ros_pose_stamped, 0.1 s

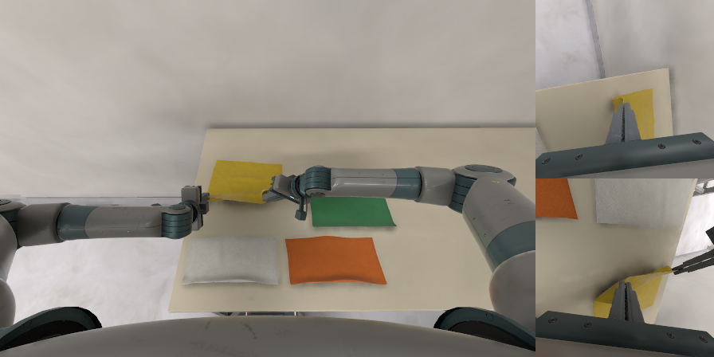R 526 4 864, 27 53 -80, 9 82 57, 2. L 535 227 859, 69 0 -72, 72 0 69, 2. Base. Head 0 55. Camera 128 1 1560, 57 0 -82, 0 -100 0
right_pose: {position: {x: 0.5261, y: 0.0035, z: 0.8637}, orientation: {x: 0.082, y: 0.946, z: 0.291, w: 0.115}}
right_gripper: {position: 0.0024}
left_pose: {position: {x: 0.5350, y: 0.2274, z: 0.8592}, orientation: {x: 0.655, y: 0.656, z: 0.266, w: 0.264}}
left_gripper: {position: 0.0020}
base: {forward: 0.0000, left: 0.0000, turn_left: 0.000}
head: {pan: 0.001, tilt: 0.959}

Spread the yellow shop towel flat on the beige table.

right_pose: {position: {x: 0.4902, y: 0.0038, z: 0.8368}, orientation: {x: 0.066, y: 0.948, z: 0.292, w: 0.109}}
right_gripper: {position: 0.0000}
left_pose: {position: {x: 0.4987, y: 0.2269, z: 0.8330}, orientation: {x: 0.655, y: 0.651, z: 0.271, w: 0.273}}
left_gripper: {position: 0.0001}
